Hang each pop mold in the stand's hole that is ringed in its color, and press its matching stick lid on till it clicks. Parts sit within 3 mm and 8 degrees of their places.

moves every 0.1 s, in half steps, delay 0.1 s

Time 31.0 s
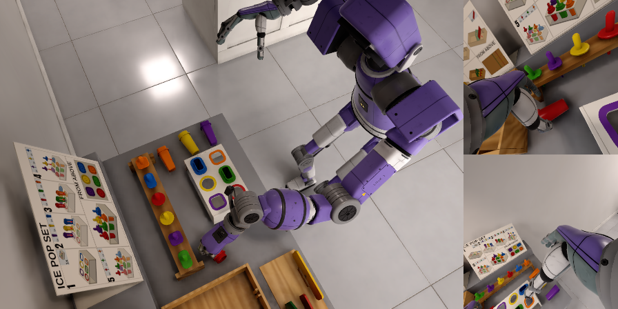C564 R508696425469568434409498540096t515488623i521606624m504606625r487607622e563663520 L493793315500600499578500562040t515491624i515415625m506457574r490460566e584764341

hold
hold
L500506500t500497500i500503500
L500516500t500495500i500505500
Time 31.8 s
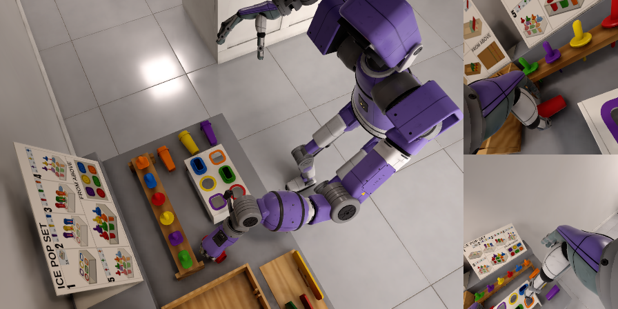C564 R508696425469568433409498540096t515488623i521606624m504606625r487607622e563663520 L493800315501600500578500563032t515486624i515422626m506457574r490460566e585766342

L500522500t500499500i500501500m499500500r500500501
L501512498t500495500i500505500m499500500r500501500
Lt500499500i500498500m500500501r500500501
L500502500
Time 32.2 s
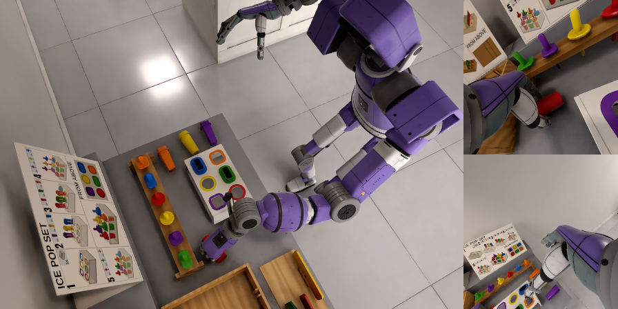C564 R508696425469568433409498540096t515488623i521606624m504606625r487607622e563663520 L493803315500600500578500563027t515483624i515425626m506457574r490460566e585767343

Lt500501500
L500500500
Lt500497500i500503500
Lt500495500i500505500
Lt500495500i500505500
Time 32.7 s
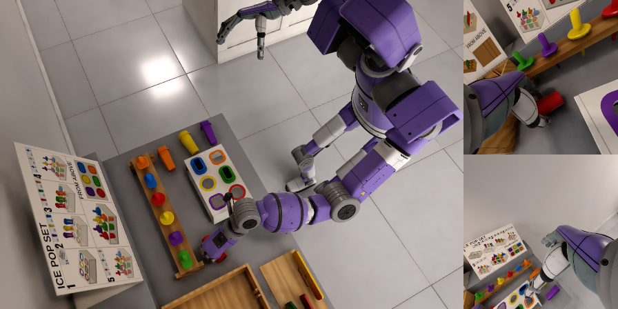C564 R508696425469568433409498540096t515488623i521606624m504606625r487607622e563663520 L493803315500600500578500563025t515481624i515425626m506457575r490460567e585767343

Lt500496500i500505500
Lt500496500i500505500
Lt500496500i500505500
Lt500501500i500501500
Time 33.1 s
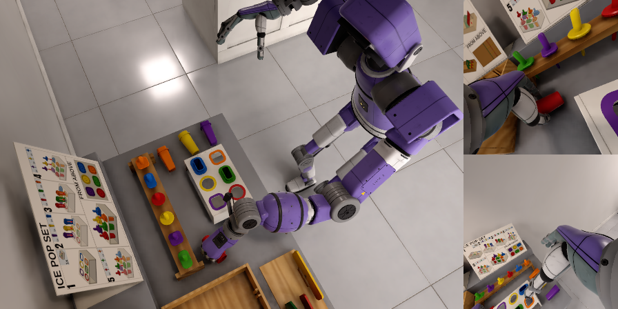C564 R508696425469568433409498540096t515488623i521606624m504606625r487607622e563663520 L493803315500600500578500563019t515478625i516430626m506457575r490460567e585767343

Lt500496499i500506499m500500499r500500499
Lt501490498i501510497m500500497r500500497
Lt501486497i501513497
L501500503m500500497r500500497
L500496510t501486497i501512497m500500497r500500497
L499494519m500500497r500500497
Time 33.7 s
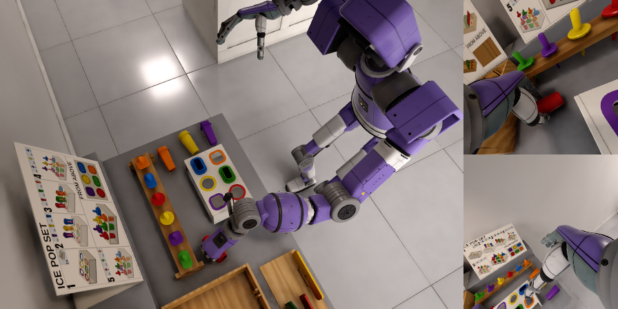C564 R508696425469568433409498540096t515488623i521606624m504606625r487607622e563663520 L493803315500600500578500563017t515476624i515432625m506456571r490460563e585767343

L498496530t501487497i502513497m500500497r500500497e499504504
L497500537
L498504528m500500497r500499497
L499506519
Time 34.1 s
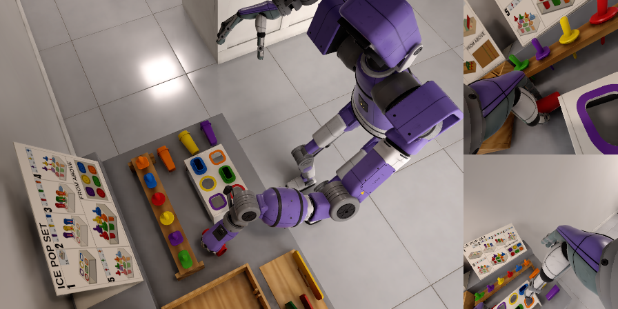C564 R508696425469568433409498540096t515488623i521606624m504606625r487607622e563663520 L492803322500600499578500563017t515476624i515432625m506456567r490460559e585768345

Lm500500497r500499498
hold
Lm500499498r500499499
hold
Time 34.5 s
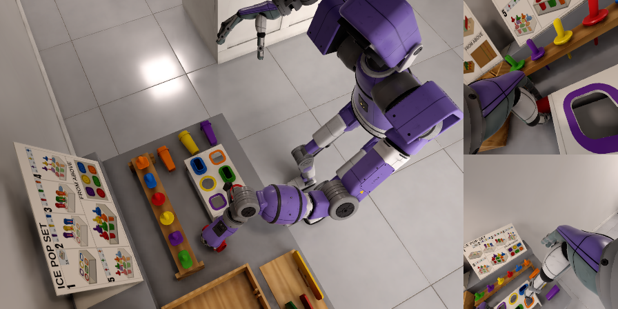C564 R508696425469568433409498540096t515488623i521606624m504606625r487607622e563663520 L492803323500600499578500563017t515476624i515431626m506455563r490458556e585769345

L500502500t500490498i501510498
Lt500497499i500503499
Lt500501500i500499500m500501501r500501500
Lt500501500i500499500
L500500500t500502500i500498500
Lt500502500i500498500
Lt500505500i500494500m500500502r500500502
Lt500506500i500494500m500500505r500501505
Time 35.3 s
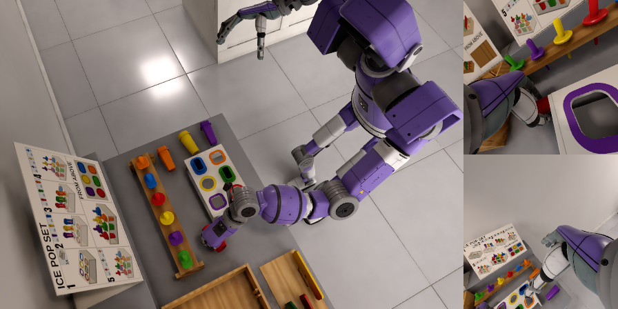C564 R508696425469568433409498540096t515488623i521606624m504606625r487607622e563663520 L492803323500600500578500563023t515480624i515427626m506456565r490459557e585769345

Lm500500506r500501505
Li500498500m500500506r500501506
Lm500500505
L500492500r500500503
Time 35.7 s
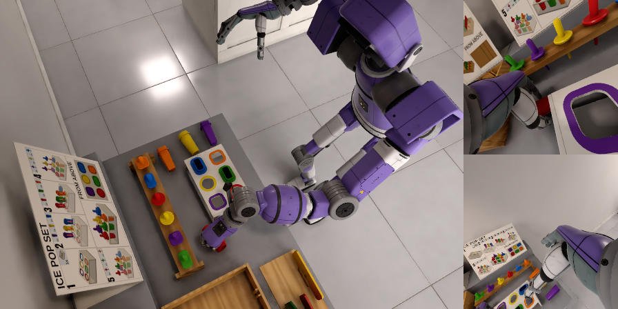C564 R508696425469568433409498540096t515488623i521606624m504606625r487607622e563663520 L492803323500600500578500563030t515484624i515422626m506457572r490460564e585769345

L501480498r500500502
L503466495507500505500m500500501
L508456491514500512500
L515458481525500520500
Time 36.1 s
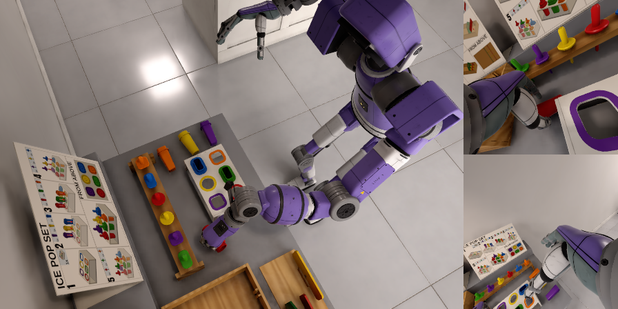C564 R508696425469568433409498540096t515488623i521606624m504606625r487607622e563663520 L493796323496600504578500562030t515484624i515422626m506457574r490460566e587768343

L522470472535500527500
L524484468539500532500
L526498469537500531500
L520502475530500523500
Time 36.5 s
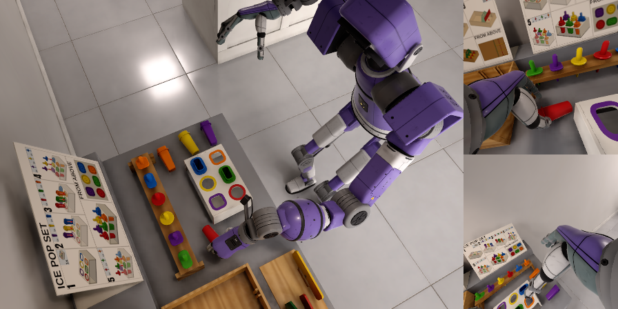C564 R508696425469568433409498540096t515488623i521606624m504606625r487607622e563663520 L497792317475592531578500562030t515484624i515422626m506457574r490460566e596773339

L511502484520498516500
L506504492512498508500
L501502498503500502500
hold
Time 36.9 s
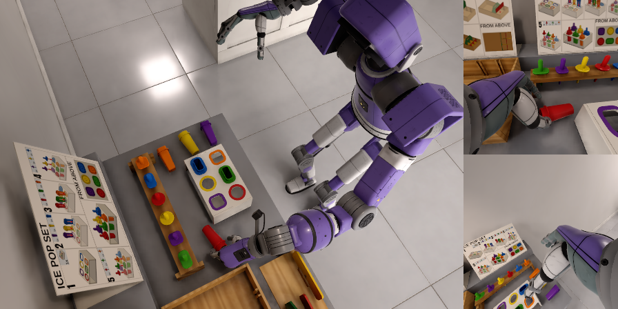C564 R508696425469568433409498540096t515488623i521606624m504606625r487607622e563663520 L499792316468586540578500563030t515484624i515422626m506457574r490460566e599774339

hold
L502512501
L502526501
L502538501
L500540500
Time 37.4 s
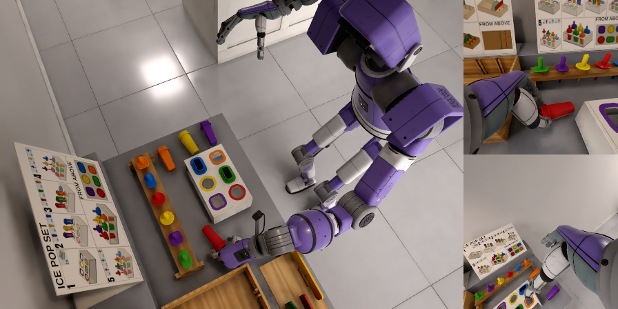C564 R508696425469568433409498540096t515488623i521606624m504606625r487607622e563663520 L499796316468586540578500563030t515484624i515422626m506457574r490460566e600775340

L500534500
L500522500
hold
hold
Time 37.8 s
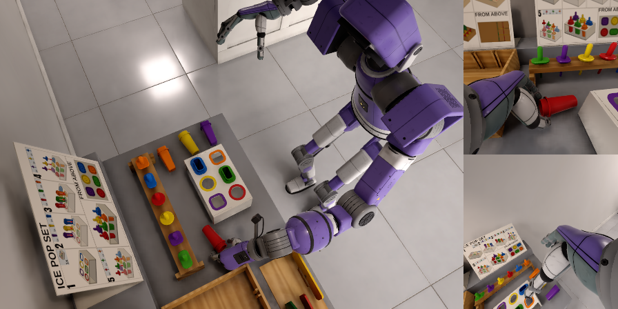C564 R508696425469568434409498540096t515488623i521606624m504606625r487607622e563663520 L499802316468586540578500563030t515484624i515422626m506457574r490460566e601776341

L500500500
hold
Lt500497500i500503500
Lt500495500i500505500
Li500505500
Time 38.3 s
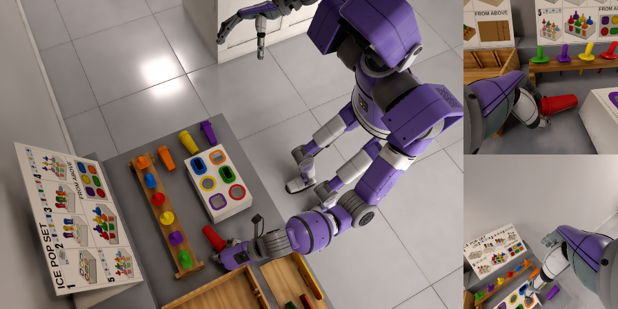C564 R508696425469568433409498540096t515488623i521606624m504606625r487607622e563663520 L499802316468586540578500563026t515482624i515425626m506457574r490460566e601776341

Lt500496500i500506500
Lt500496500i500506500
Li500506500
Li500504499
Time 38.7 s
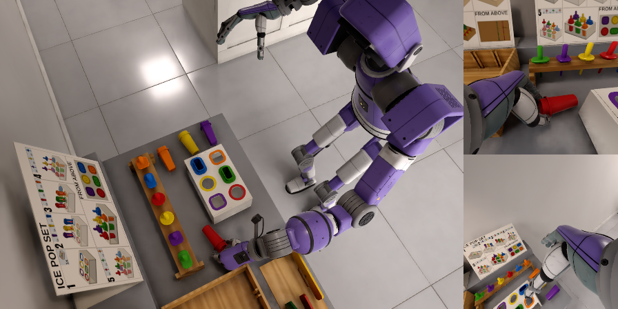C564 R508696425469568433409498540096t515488623i521606624m504606625r487607622e563663520 L499802316468586540578500563021t515479624i515430626m506457574r490460566e601776341

Lt501490498i501511497m500500498r500500498
Lt501482496i502518495m500500497r500500497
Lt502480495i503519495m500500497r500500497
L500498500t502479495i503520494m500500497r500500497
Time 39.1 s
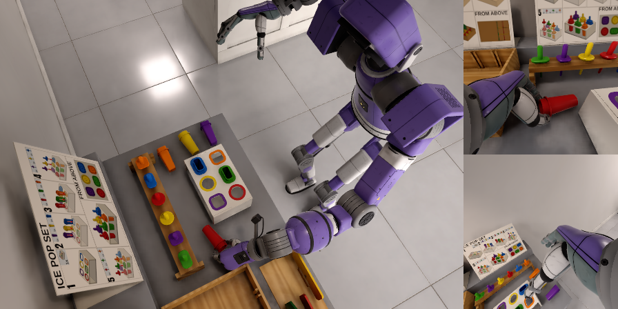C564 R508696425469568433409498540096t515488623i521606624m504606625r487607622e563663520 L499802316468586540578500563019t515478624i515432625m506457571r490460563e601776341

L497488501m500500497r500500497
L493474500496502502500m500500497r500500497
L478458500487512505500m500500497r500500497
L461442500478524507500
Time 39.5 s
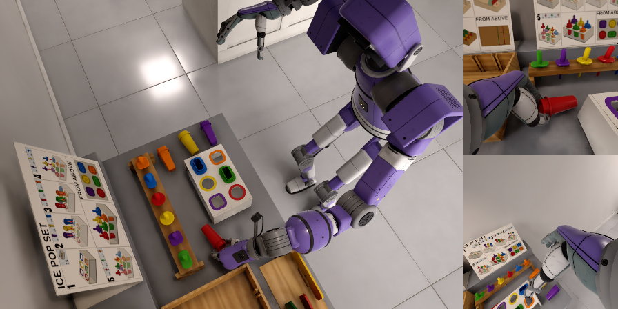C564 R508696425469568433409498540096t515488623i521606624m504606625r487607622e563663520 L497797316468587537580504560018t515478624i515432625m507457568r490460559e599775340

L443430502466534510500m500500497r500499498
L435426506455544515500
L441428518451548517500
L455434527451548517500m500499498r500499499
